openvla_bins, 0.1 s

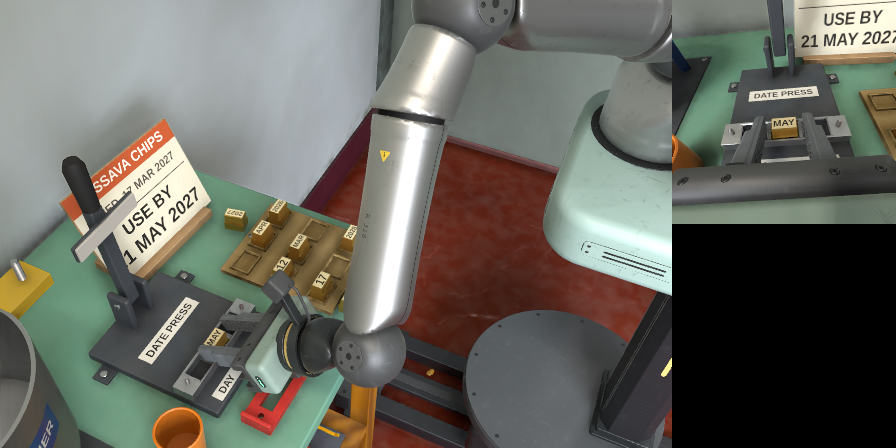R -143 141 858, -80 4 60, 44 -65 62, 40. Camera 767, 0 -69 -72

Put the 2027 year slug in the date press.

128 121 126 127 131 126 92
